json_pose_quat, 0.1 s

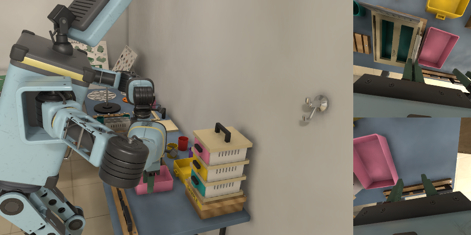R 330 -286 92, 0 0 -100, 0 -100 0, 48. L 359 -82 148, 0 0 -100, 0 -100 0, 4. Base. Camera 83 -1117 738, 35 85 -40, 93 -35 6
{"right": {"position": [0.330, -0.286, 0.092], "rotation": [0.002, -1.000, 0.001, 0.002], "gripper": 0.048}, "left": {"position": [0.359, -0.082, 0.148], "rotation": [0.000, -1.000, 0.001, 0.000], "gripper": 0.004}, "base": [0.000, 0.000, 0.000]}

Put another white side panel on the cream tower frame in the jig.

{"left": {"position": [0.362, -0.081, 0.147], "gripper": 0.000}}
